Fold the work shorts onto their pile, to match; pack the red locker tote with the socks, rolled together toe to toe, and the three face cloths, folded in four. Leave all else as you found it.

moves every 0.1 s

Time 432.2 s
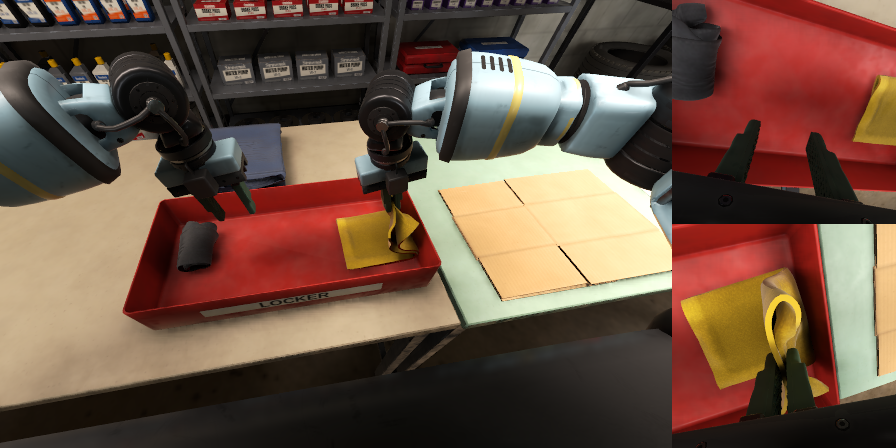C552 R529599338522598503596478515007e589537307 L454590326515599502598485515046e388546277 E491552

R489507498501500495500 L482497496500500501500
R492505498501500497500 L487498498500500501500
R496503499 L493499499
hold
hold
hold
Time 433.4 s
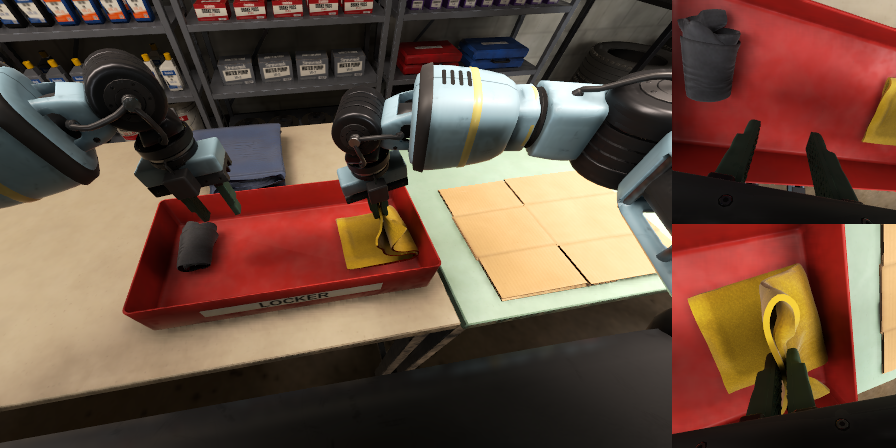C552 R524602337528596504595472515007e580539310 L449589325514599502598486515046e384545274 E491552

R489508498501500495500
R488510498501500495500
R488510498501500496500
R489511498501500496500
R490512499501500496500
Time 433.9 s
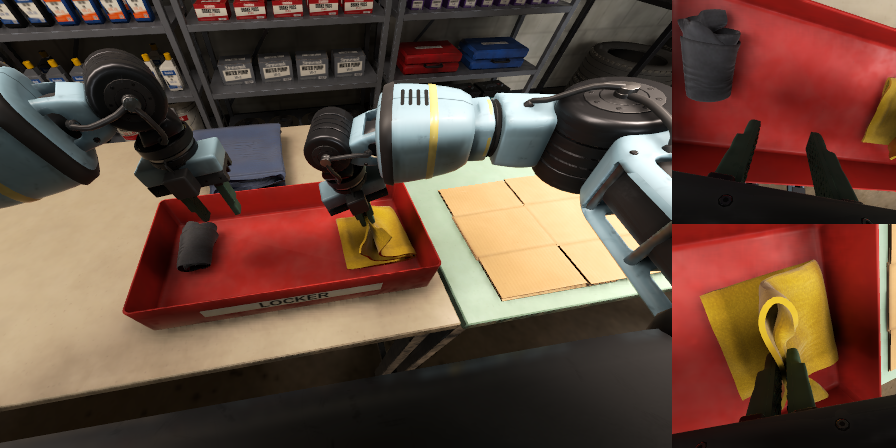C552 R518608336536593506592464514007e571541311 L449589325514599502598486515046e384545274 E491552

R490512498501500496500
R492511498
R494510499500500498500
R496508500500500498500
R497505499
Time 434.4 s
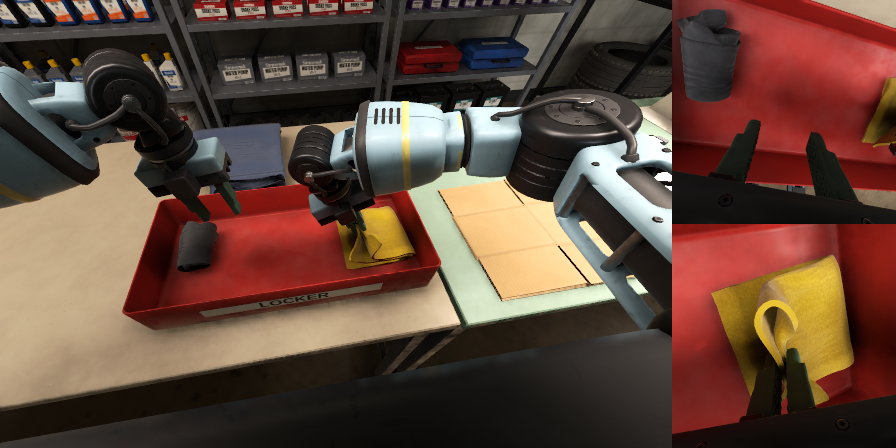C552 R514613336540592506590460514007e564544312 L449589325514599502598486515046e384545274 E491552

R498503499
hold
R500500500
R500500500500500499500
hold
R500500500
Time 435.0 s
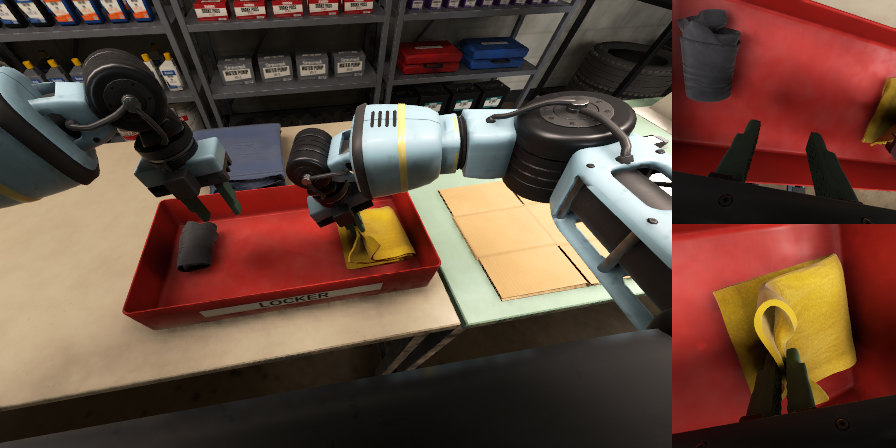C552 R514614335540591506590459514007e563545312 L449589325514599502598486515046e384545274 E491552

hold
L499500500
R500501500501500498500 L495499500500502500500
R499502500501500497500 L491499500500503500500
R498504500501500496500 L488498501501504500500
R499505500501500495500 L485497500501505500500
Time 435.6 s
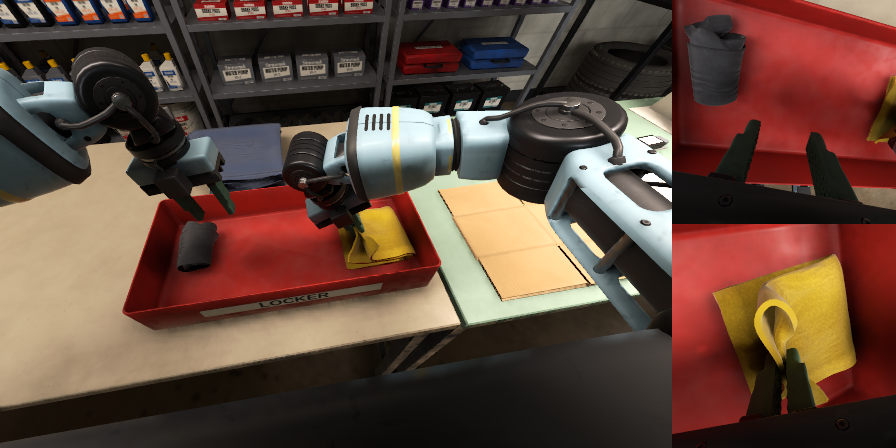C552 R513614336543590507589457514007e560545312 L447589325514599502598486512046e382545272 E491552

R499505500501500494500 L482497500501506501500
R498505499501500494500 L481497500501506501500
R499506500501500493500 L481497500501506500500
R499506500501499493500e484501498 L481497500501506500500
R499506500501500493500e483499498 L481498500501507500500
